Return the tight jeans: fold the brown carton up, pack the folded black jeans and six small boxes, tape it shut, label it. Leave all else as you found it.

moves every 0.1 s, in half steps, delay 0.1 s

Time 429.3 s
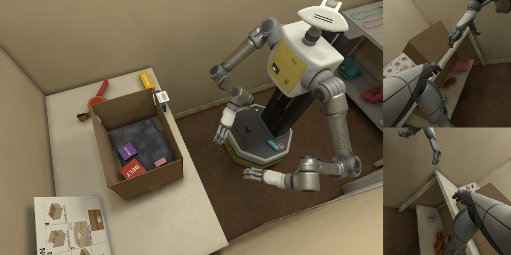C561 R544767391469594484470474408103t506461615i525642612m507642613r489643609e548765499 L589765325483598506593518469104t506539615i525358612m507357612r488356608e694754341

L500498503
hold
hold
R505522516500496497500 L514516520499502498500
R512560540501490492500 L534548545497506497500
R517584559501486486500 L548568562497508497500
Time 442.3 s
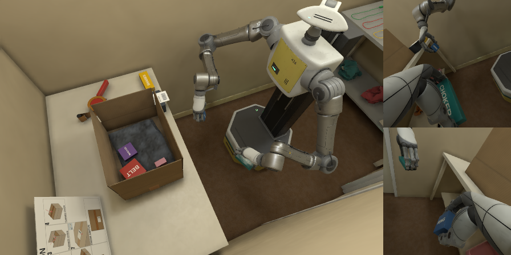C561 R519781430515599500473504404042t513519634i525577635m507578636r489571631e529740542 L579788362496600504570506429104t508513631i525390636m507393635r489392631e677771351

R451408503503510500500t501518497 L429420470t495490501e412466458
R470440501501506502500t501518497 L428422471501498504500t495490501e413464463
Rt501518497 L435428473501498504500t495490501e418462469
R500496503t501518497 L460454486t495490501
Rt501518497 L487480497t496490501m500510501
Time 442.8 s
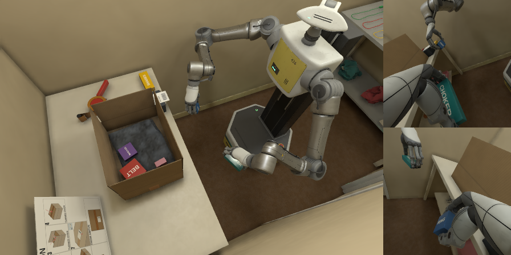C561 R510764430515599500467505406042t513519634i525577635m507578636r489571631e524728540 L560768354494600506570508429104t508513631i525390636m507393635r489392631e654762340

Rt502518497 L501496502t496490501
Rt502518497 Lt496490501
Rt502518497 Lt496490501
Rt502518497 Lt496490501
Rt502518497 L503498503t496490501
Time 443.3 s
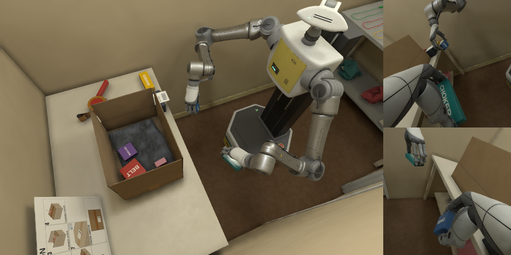C561 R510764430515599500467505406042t513519634i525577635m507578636r489571631e524728540 L558766353493600506570509430104t508513631i525390636m507393636r489392631e652761339

R503498503t502518497 L504498505t496490501
Rt502518497m499492497 Lt496490501
Rt502518497 Lt496490501
Rt502518497 Lt496490501
Rt502518497m500492498 Lt496490501
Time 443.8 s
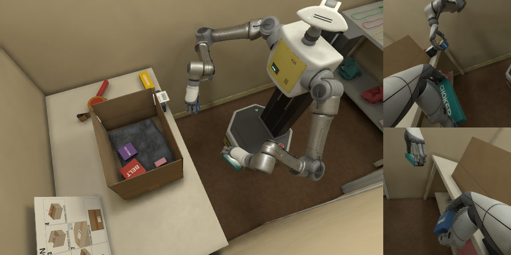C561 R510764430515599500467505406042t513519634i525577635m506578635r489571631e524728540 L559766353493600506570509429104t508513631i525390636m507393636r489392631e652761340

Rt502518497 L501496502t496490501
R501490502t502518497e500492497 L501490502t496490501e493492501
R501482502t502518497e500484497 L501480502t496490501i500508502e493482501
R503474503t502518497e500474497 L501472502t496490501e494472499
R503468503t502518497e500468497 L503466503t496490501e496466501
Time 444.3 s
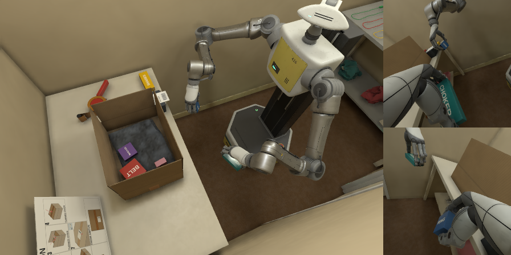C561 R510761430515599500467505406042t513519634i525577635m507578635r489571631e524727540 L559764353493600506570509429104t508513631i525390636m507393636r489392631e652759340

R500458503t502518497e500460497 L503460503t496490501e496460501
R501450502t502518497e499456496 L501452502t496490501e493454498
R501444502t502518497e497452497 L501444502t496490501r500505501e491452495
R501448502t502518497e497456497 L501446502t496489501e492454496
R501456502t502518497e500460497 L501454502t496489501e494456499
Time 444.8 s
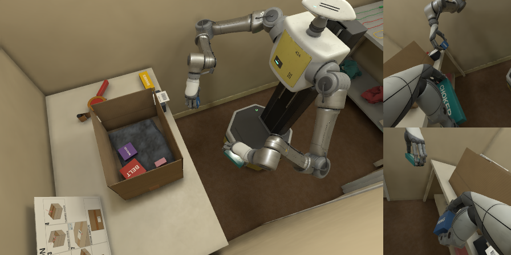C561 R510749430515599500467505406042t513519634i525577635m507578635r489571631e524716540 L559751353493600506570509429104t508513631i525390636m507392636r489392632e652748339

R501456502t502518497e500458497 L501456502t496490501e494456499
R503458503t502518497e500458497 L503458503t496490501e496458501
R503458503t502518497e500458497 L503458503t496490501e496458501
R501456502t502518497e500458497 L501456502t496490501m499510500e494456499
R500456503t502518497e500458497 L501456502t496490501e494456499
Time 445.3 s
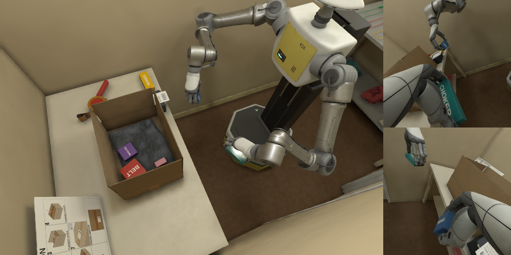C561 R510738430515599500467505406042t513519634i525577635m507578635r489571631e524704540 L559740353493600506570509429104t509512631i525390635m507392636r489392632e652737339

R501456502t502518497e500458497 L501454502t496490501e494456499
R501456502t502518497e500458497 L503456503t496490501m499510501e494456499
R503454503t502518497e500458497 L503454503t496490501e494456499
R503456503t502518497e500460497 L501456502t496490501e494458499
R501458502t502518497e500460497 L501458502t496490501e493458501
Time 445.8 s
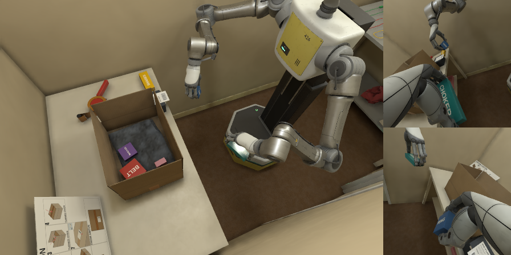C561 R510726430515599500467505406042t513519634i525577635m507578635r489571631e524693540 L559729353493600506570509429104t509512631i525390635m507392636r489392632e652725339

R501458502t502518497e499458496 L501456502t496490501e493458501
R501456502t502518497e500458497 L501456502t496490501e494456499
R503456503t502518497e500460497 L503456503t496489501e494456499
R503458503t502518497e500460497 L503458503t496489501e496458501
R501456502t502518497e500458497 L503456503t496490501e493458501
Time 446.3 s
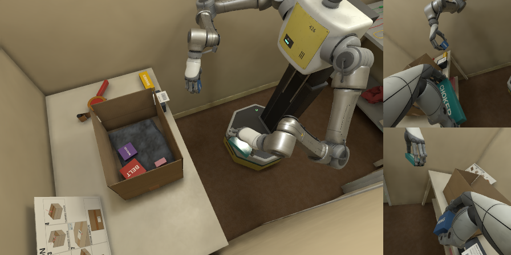C561 R510715430515599500467505406042t513519634i525577635m507578635r489571631e524682540 L559718353494600506570509429104t509512631i525390635m507392636r489392632e652714339

R501456502t502518497e499458496 L501456502t496490501e493456501
R501454502t502518497e500456497 L501452502t496490501e493454498
R503456503t502518497e500458497 L501454502t496490501e494456499
R503456503t502518497e500458497 L503456503t496489501e494456499
R503458503t502518497e500460497 L503458503t496489501e494458499
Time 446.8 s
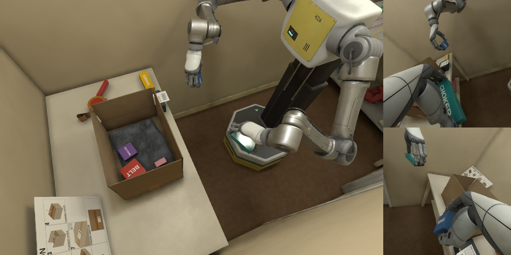C561 R510704430515599500467505406042t513519634i525577635m507578635r489571631e524670540 L559706353493600506570509429104t509512631i525390635m506392636r489392632e652703339

R500458503t502518497e500460497 L503458503t496490501e493458501
R500456503t502518497e499458496 L501456502t496490501r499505501e493458501
R501456502t502518497e499458496 L501456502t496489501e493456501
R503460503t502518497e500460497 L501460502t496489501e496458501
R503468503t502518497e503466497 L503468503t496489501r500505501e497462503
